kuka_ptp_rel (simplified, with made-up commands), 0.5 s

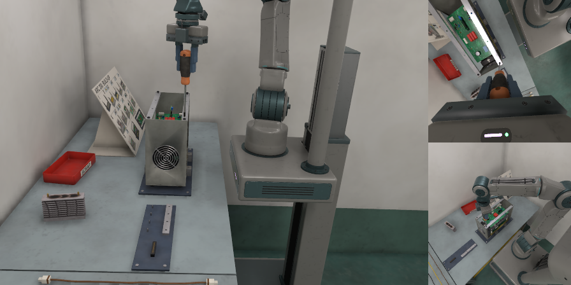R joints 103 20 138 113 -13 83 153, 342 107 409, 0 0 -100, -91 41 0, 32. Torso joints 505. Base. Camera 320 1250 639, -6 -92 -38, -100 4 6

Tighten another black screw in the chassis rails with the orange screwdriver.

PTP_REL {A1 -13.86, A2 5.28, A3 -7.23, A4 -0.50, A5 -5.63, A6 2.60, A7 -39.46}
GRIP(22.7)
